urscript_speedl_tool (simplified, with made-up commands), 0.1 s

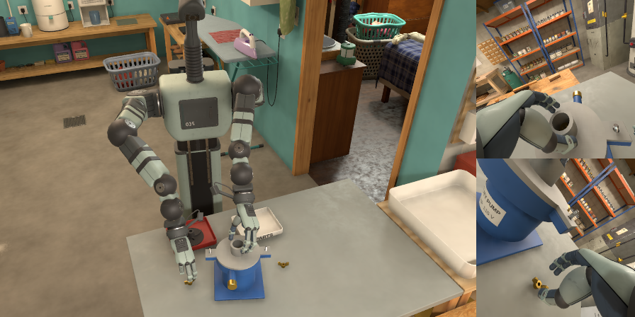R -155 993 839, 2 100 -6, 34 -7 -94, 34, tips 13 16 104, 20 63 105, 5 63 105, -8 34 55. L -6 879 847, -33 90 -29, -59 5 81, 54, tips 13 -6 104, 20 -73 105, 5 -73 105, -8 -35 50. Base. Camera 1043, 0 57 82, 100 1 0

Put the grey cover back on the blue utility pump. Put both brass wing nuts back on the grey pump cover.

right: speedl(in_tool([0.000, 0.000, 0.000, 0.00, 0.00, 0.00]), a=5)
right: rq_move(147)
right: set_thumb([0.000, 0.000, 0.000])
right: set_index([0.000, 0.000, 0.000])
right: set_middle([0.000, 0.000, 0.000])
right: set_ring([0.000, 0.000, 0.000])
left: speedl(in_tool([-0.039, -0.019, -0.096, -0.06, -0.12, 0.32]), a=5)
left: rq_move(82)
left: set_thumb([-0.008, -0.011, 0.004])
left: set_index([0.000, 0.000, 0.000])
left: set_middle([0.000, 0.000, 0.000])
left: set_ring([0.000, 0.004, 0.010])
set_base([0.000, 0.000, 0.00])
